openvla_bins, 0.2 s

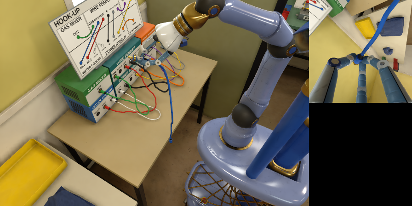R -41 -142 692, -74 47 48, 6 76 -64, 9, tips 0 -19 149, 6 7 146, -4 8 146. Base. Camera 1911, -4 -64 -76

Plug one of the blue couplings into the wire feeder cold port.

128 128 128 128 128 128 75 128 128 128 128 128 128 128 128 128 129 128 128
